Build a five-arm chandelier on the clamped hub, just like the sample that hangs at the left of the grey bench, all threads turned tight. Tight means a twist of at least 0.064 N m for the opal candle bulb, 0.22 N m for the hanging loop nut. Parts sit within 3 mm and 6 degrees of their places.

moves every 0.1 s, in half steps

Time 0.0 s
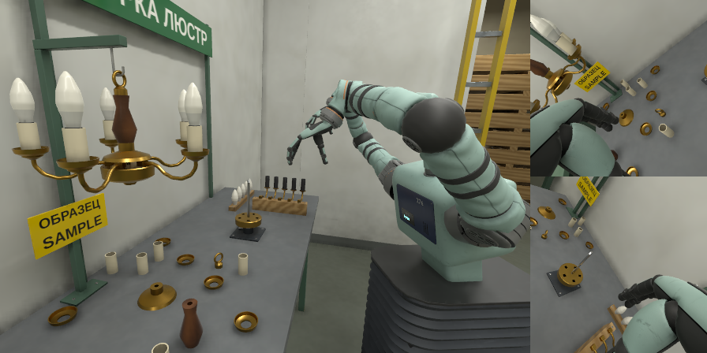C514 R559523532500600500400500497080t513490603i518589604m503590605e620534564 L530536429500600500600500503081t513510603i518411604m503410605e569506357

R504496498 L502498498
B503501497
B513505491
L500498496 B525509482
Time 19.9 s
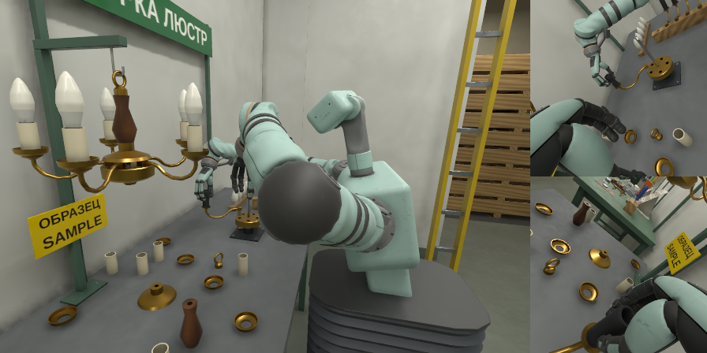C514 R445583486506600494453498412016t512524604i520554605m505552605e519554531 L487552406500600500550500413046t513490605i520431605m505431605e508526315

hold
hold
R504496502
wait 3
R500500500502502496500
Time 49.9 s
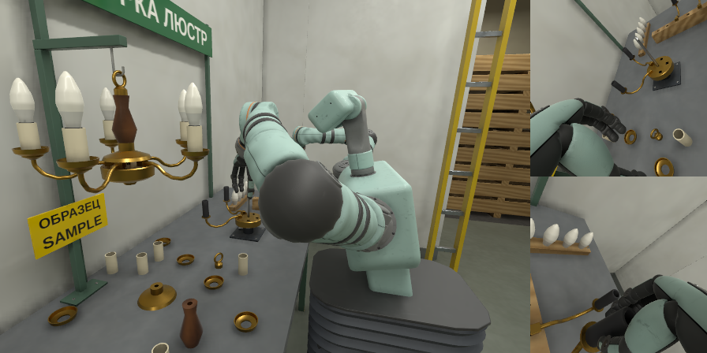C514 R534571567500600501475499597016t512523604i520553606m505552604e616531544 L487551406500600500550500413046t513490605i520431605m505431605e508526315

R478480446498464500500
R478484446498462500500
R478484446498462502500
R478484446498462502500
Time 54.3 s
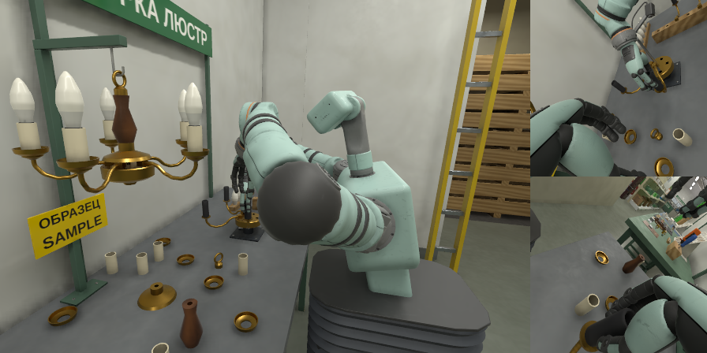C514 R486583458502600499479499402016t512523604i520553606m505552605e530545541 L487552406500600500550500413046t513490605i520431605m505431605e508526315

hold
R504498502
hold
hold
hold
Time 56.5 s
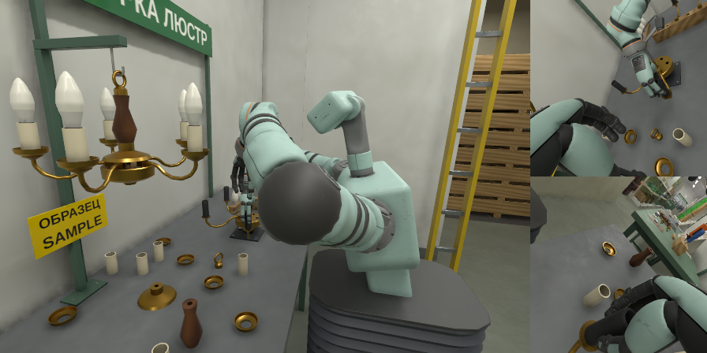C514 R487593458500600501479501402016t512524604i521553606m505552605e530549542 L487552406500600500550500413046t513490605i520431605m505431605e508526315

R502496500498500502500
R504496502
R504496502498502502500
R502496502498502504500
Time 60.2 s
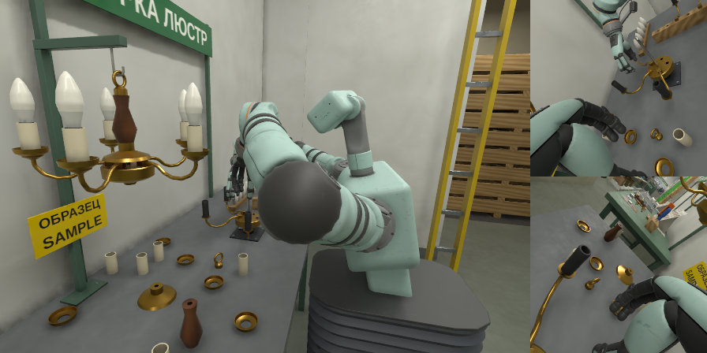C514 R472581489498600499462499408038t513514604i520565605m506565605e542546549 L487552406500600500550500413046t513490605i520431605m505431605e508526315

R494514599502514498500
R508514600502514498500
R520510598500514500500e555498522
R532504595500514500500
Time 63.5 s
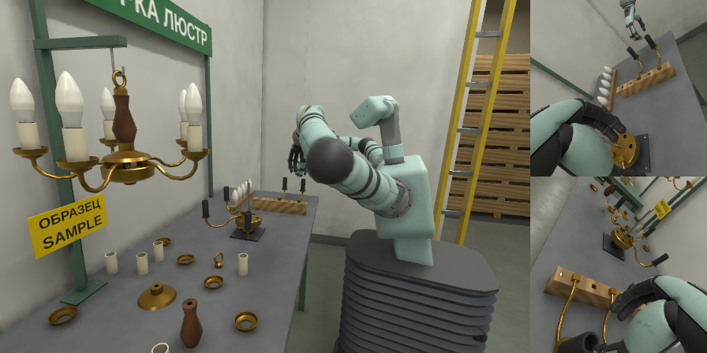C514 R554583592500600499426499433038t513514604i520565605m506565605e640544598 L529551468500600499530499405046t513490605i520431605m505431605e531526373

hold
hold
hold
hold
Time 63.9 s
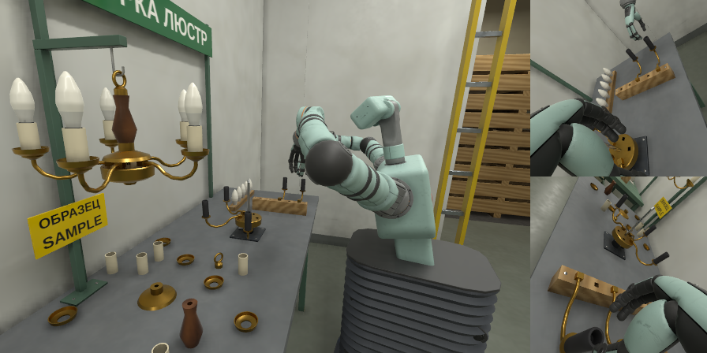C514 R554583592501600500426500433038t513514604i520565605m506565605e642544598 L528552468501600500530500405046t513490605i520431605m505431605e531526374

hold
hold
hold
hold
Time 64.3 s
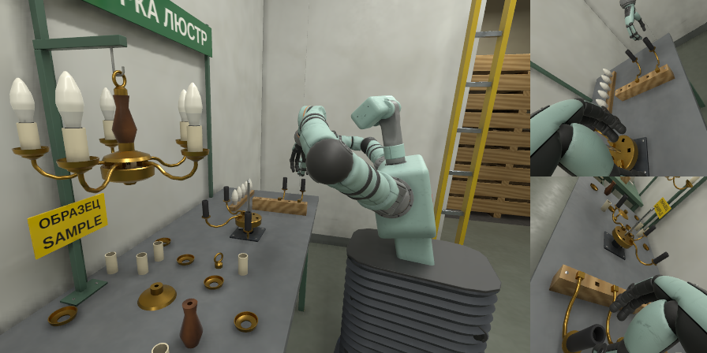C514 R556583592500600499426500433038t513514604i520565605m506565605e642544598 L530551468500600500530500405046t513490605i520431605m505431605e531526374

hold
hold
R502510498
R500526498
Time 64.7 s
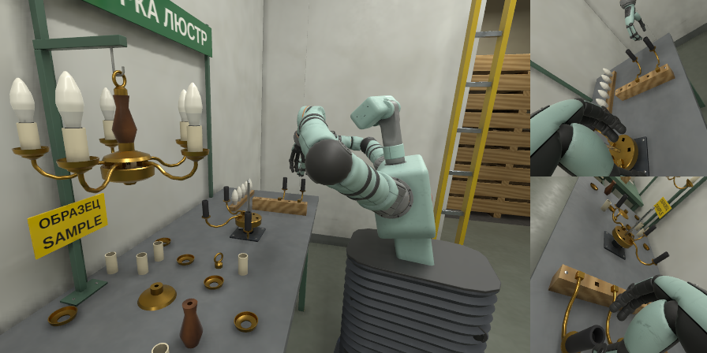C514 R555584592500600500426500433038t513514604i520565605m506565605e642544598 L529551468500600500530500405046t513490605i520431605m505431605e531526374

R500542498
R502552498
R502546498
R502534500502500502500
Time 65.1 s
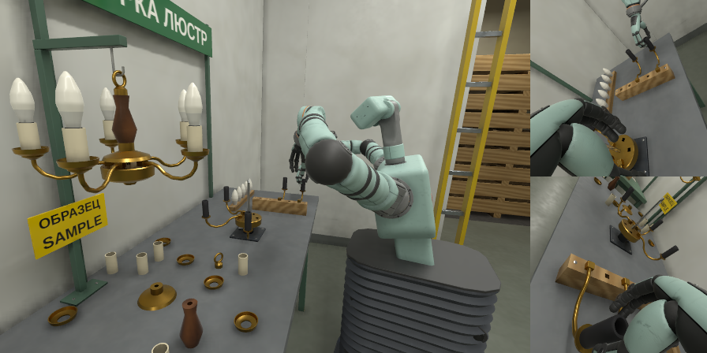C514 R555594592500600499426500433038t513514604i520565605m506565605e642547599 L529552468500600500530500405046t513490605i520431605m505431605e531526374

R502518498
hold
hold
Rt500503500i500497500m500497500
Rt500505500i500495500m500495500
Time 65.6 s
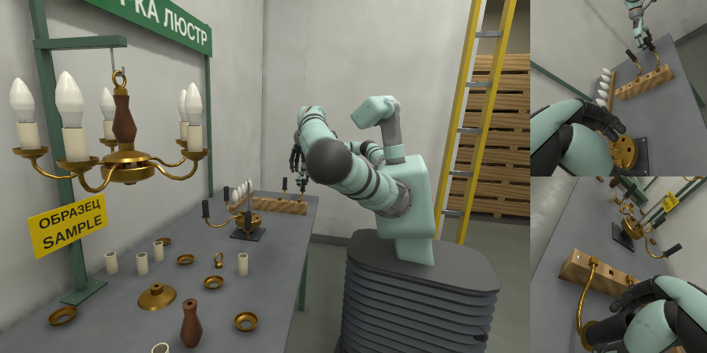C514 R555597592500600500426500433037t513515604i520564605m506564605e643548599 L529551468500600500530500405046t513490605i520431605m505431605e531526374

Rt500505500i500495500m500495500
Rt500505500i500495500m500495500
Rt500504500i500495500m500495500
Rt500504500i500495500m500495500
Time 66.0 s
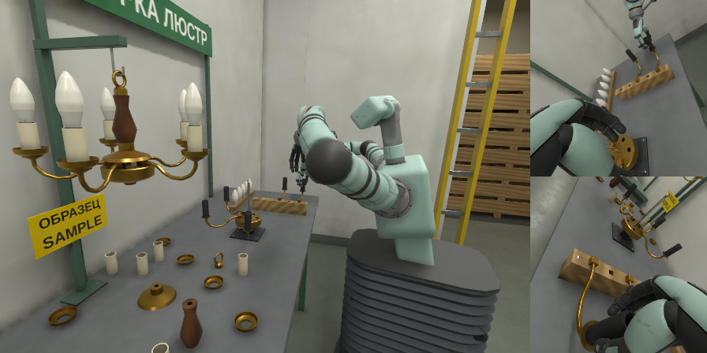C514 R555597592500600500426500433025t513520605i520558605m506558605e643548599 L529551468500600500530500405046t513490605i520431605m505431605e531526374

Rt500504500i500495500m500494500
Rt500499500i500495500m500494500
Rt500499500i500495500m500499500
Rt500504499i499499500m500498499
Rt501512498i499497499m499496498
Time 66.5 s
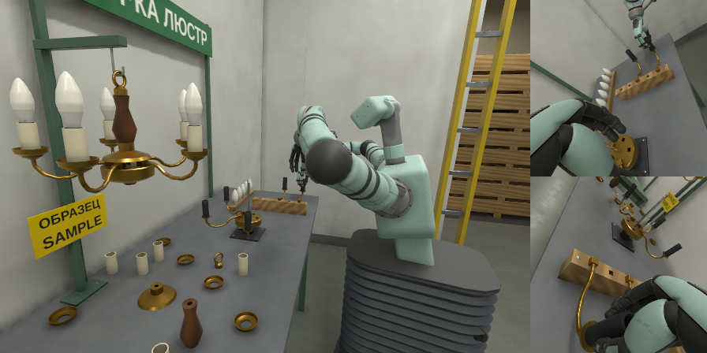C514 R555597592500600500426500433020t513521605i520553606m506554606e643548599 L529552468500600500530500405046t513490605i520431605m505431605e531526374

Rt501517496i499495498m499493497
R502496500t501513497m499494498
R502492498i499494498m500493498
R502486498t501512497
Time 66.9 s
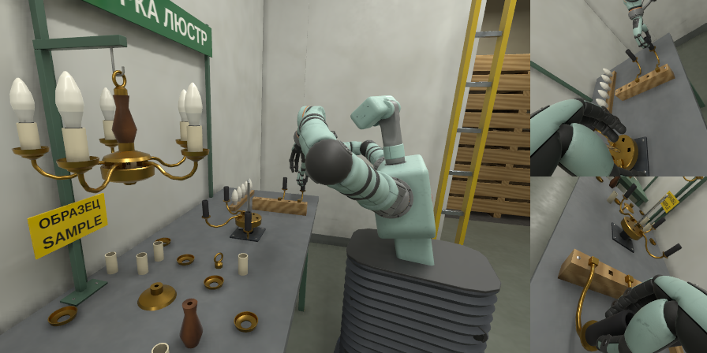C514 R555596592500600500426500433017t513523605i521553606m505553606e643548599 L529552468500600500530500405046t513490605i520431605m505431605e531526374

R502476498m500493497
R502470500i498493498
R502466500t501513496i498492498m500492497
R502462498
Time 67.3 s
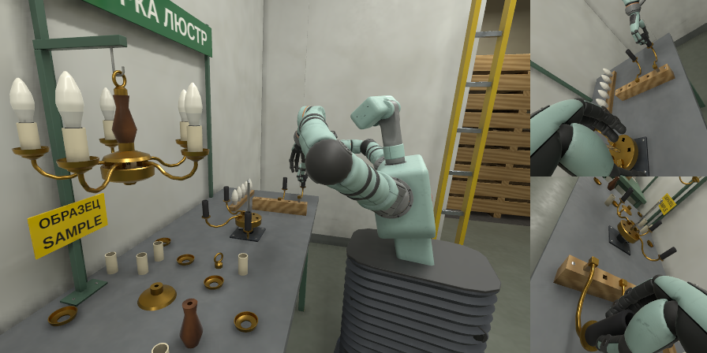C514 R555590592500600500426500433017t513523605i520553606m505553606e643546599 L529551468500600500530500405046t513490605i520431605m505431605e531526374

R502464498t501515495i499492497
R500470498t501517495i499491497m499491496
R502482498
R502492498
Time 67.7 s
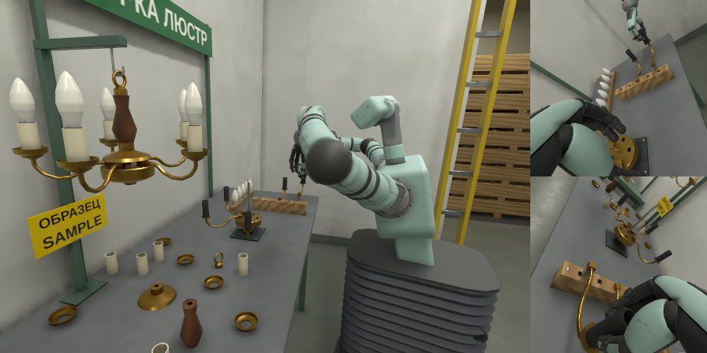C514 R555586592500600500426500433017t513523604i520553605m505553606e643545599 L529551468500600500530500405046t513490605i520431605m505431605e531526374

hold
hold
R493492489500502500500
R481486476498504500500
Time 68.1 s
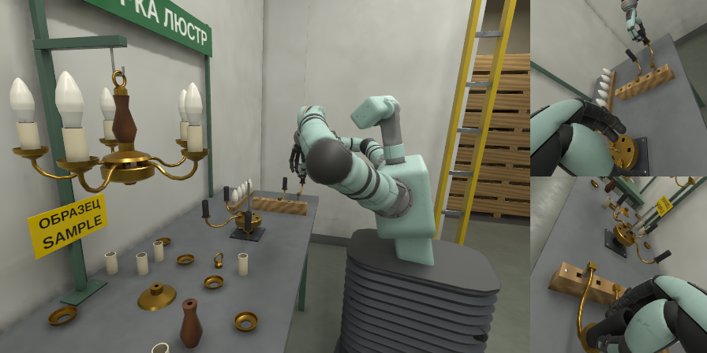C514 R554585590500600500425500434017t513523604i520553605m505553606e642545599 L529551468500600500530500405046t513490605i520431605m505431605e531526374

R463482456498508500500
R447478437498510500500e450500503
R436478424498512500500e436494499
R431480419498512500500
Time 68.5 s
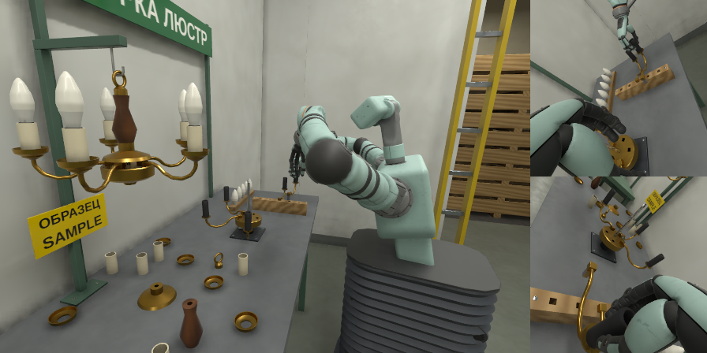C514 R541582577501600499420500440017t513523604i520553605m505553606e632545599 L529551468500600500530500405046t513490605i520431605m505431605e531526374

R431484415498512500500
R432486413498514500500
R432488413498514502500
R432490413496514502500
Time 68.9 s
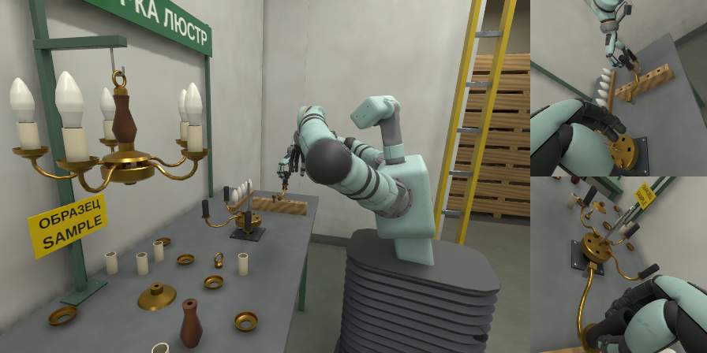C514 R526580558501600497415500448016t513524604i520553605m505553606e616544596 L529552468500600500530500405046t513490605i520431605m505431605e531526374

R434496412496514502500
R437502414498514502500
R444508425498512502500e430494463
R455510438498510502500
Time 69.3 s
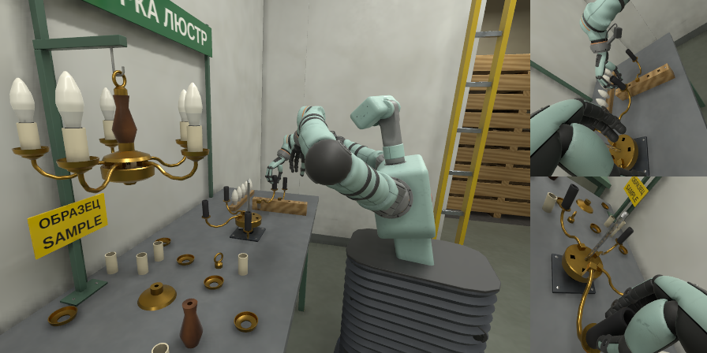C514 R512581541501600496410499456016t513524604i520553605m505553606e599542589 L529552468500600500530500405046t513490605i520431605m505431605e531526374

R470508459498506502500
R484506478498504502500
R495502490
hold
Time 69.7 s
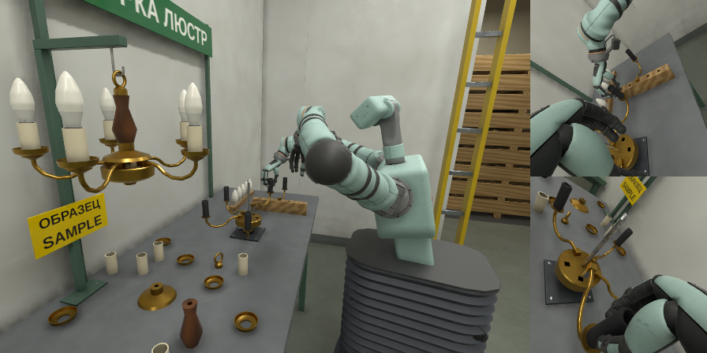C514 R508583536500600495409498459016t513524604i520553605m505553606e593543585 L529552468500600500530500405046t513490605i520431605m505431605e531526374

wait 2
R502496500
hold
R502496502
hold
R504496502
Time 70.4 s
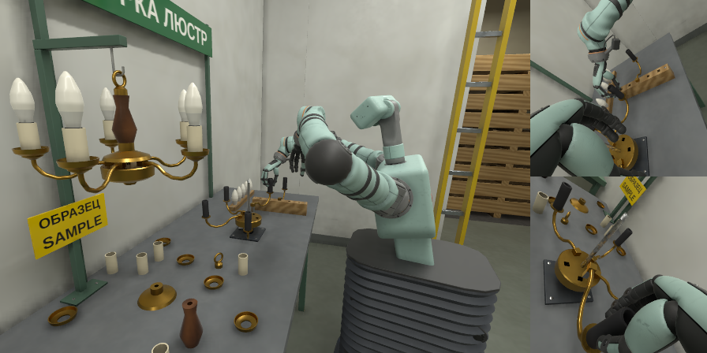C514 R508583536500600495409498459016t513524604i520553605m505553606e593543585 L529552468500600500530500405046t513490605i520431605m505431605e531526374

hold
hold
R504500502498500500500
R506504503496498500500
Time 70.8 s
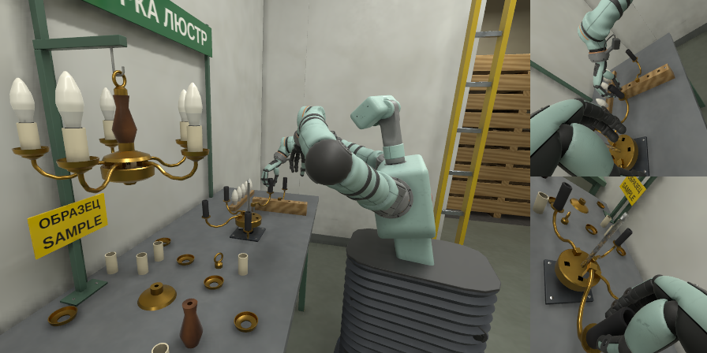C514 R509583536500600494409498459016t513524604i520553605m505553606e594543585 L529552468500600500530500405046t513490605i520431605m505431605e531526374

R506510501
R504516500
R502518500
R502516500
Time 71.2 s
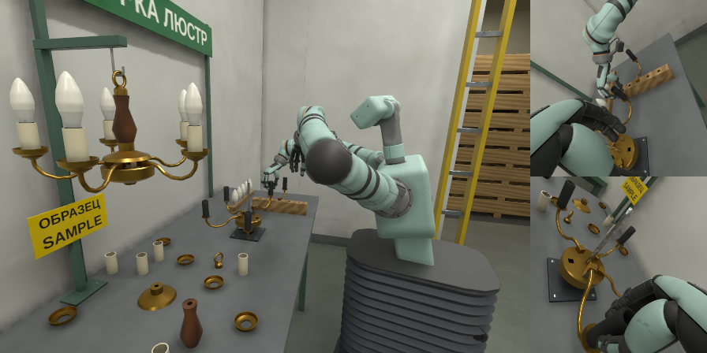C514 R509587537500600493409497458016t513524604i520553605m505553606e594545586 L529552468500600500530500405046t513490605i520431605m505431605e531526374

Rt500516495i498490497
R504500500
hold
hold
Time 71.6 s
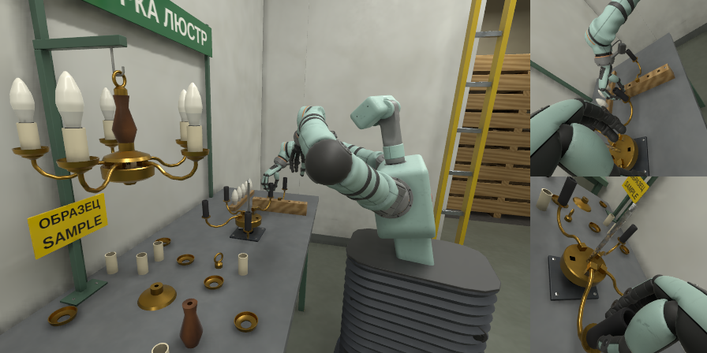C514 R509588537500600493409497458016t512523604i520553606m505553606e594546586 L529552468500600500530500405046t513490605i520431605m505431605e531526374

R502508500
R502518500
R502516500
R502508498
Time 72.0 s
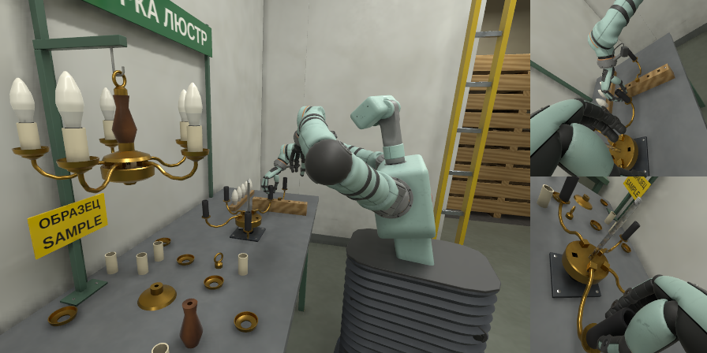C514 R509592537500600493409497458016t512523604i520552606m505553606e594548586 L529552468500600500530500405046t513490605i520431605m505431605e531526374

hold
R504498500
hold
R502496500
R502496500t501512497i499493498m500494498
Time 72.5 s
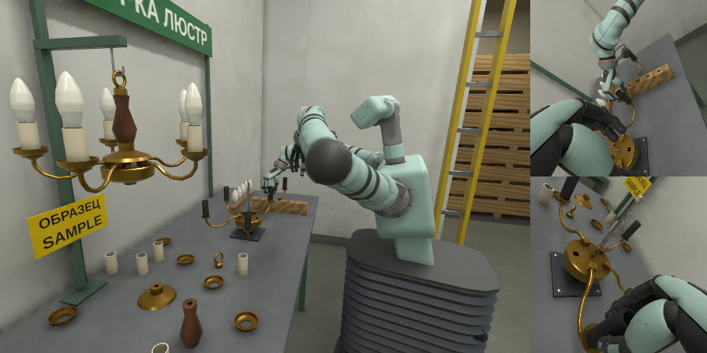C514 R509592537500600493409497458017t512523604i520552606m505553606e594548586 L529552468500600500530500405046t513490605i520431605m505431605e531526374

Rt500504499i500498499m500498499
Rt500499500i500501500m500501500
Rt500499500i500501500m500501500
Rt500499500i500502500m500502500
Rt500498500i500503500m500502500
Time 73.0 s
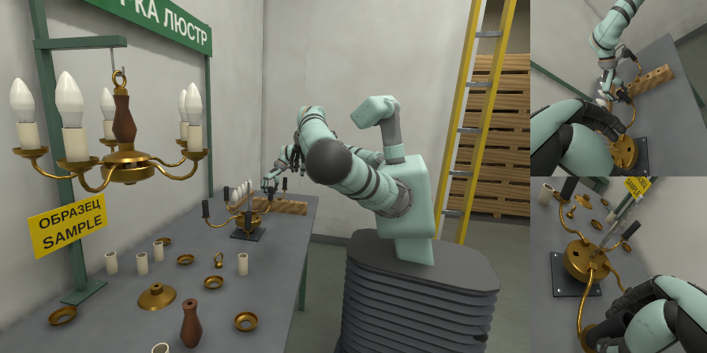C514 R509592537500600493409497458021t512520605i520554606m505555606e594548587 L529552468500600500530500405046t513490605i520431605m505431605e531526374

Rt500495500i500507500m500507500
Rt501491500i500509500m500509500
Rt501494500
Rt501498500
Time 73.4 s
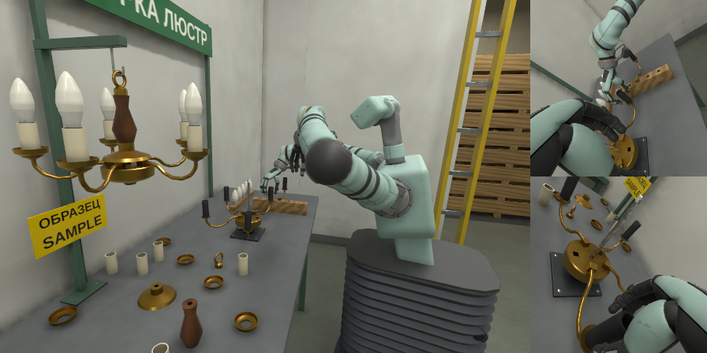C514 R509592537500600493409497458037t513514605i520563606m505564606e594548586 L529552468500600500530500405046t513490605i520431605m505431605e531526374

Rt500501500
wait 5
R502494500
R502484500
R502470500t500499500i499501500
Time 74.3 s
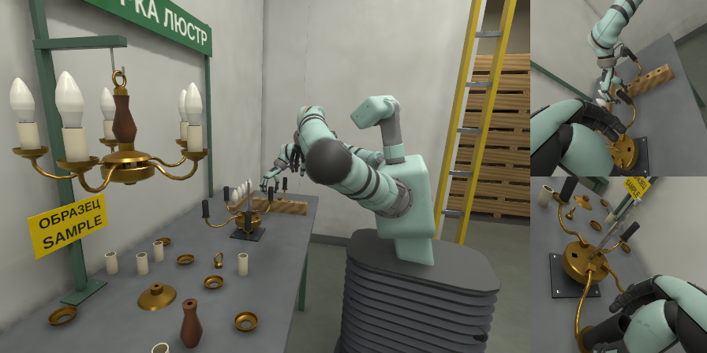C514 R509590537500600493409497458037t513515605i520564606m505564606e594548586 L529552468500600500530500405046t513490605i520431605m505431605e531526374

R504450500
R505438506500496500500
R513444529502490500500
R522458554502484500500
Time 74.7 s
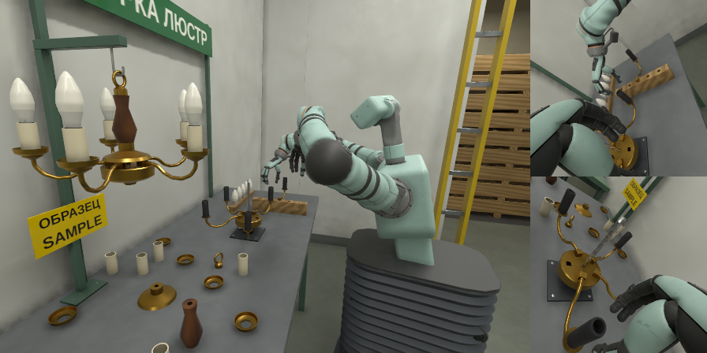C514 R510579541500600494412497453038t513514605i520565606m505564606e595543587 L529552468500600500530500405046t513490605i520431605m505431605e531526374

R528476579502480500500
R534490597502476500500
R539500604504474500500
R539504604504474500500e530512517
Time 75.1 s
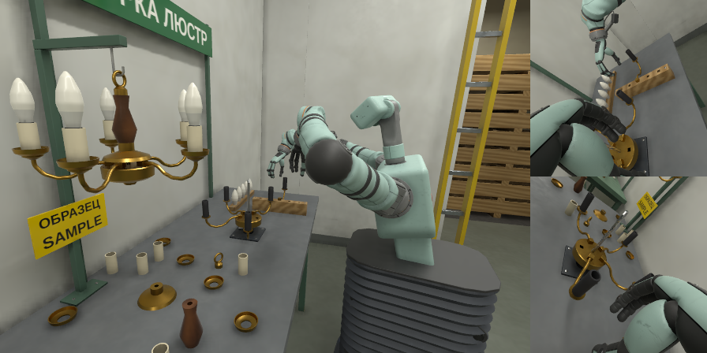C514 R518578562501600496422498438038t513514605i520565606m505564606e604546592 L529552468500600500530500405046t513490605i520431605m505431605e531526374

R539506602504474500500
R537508601504474500500
R537510601504476500500
R537510599504476500500
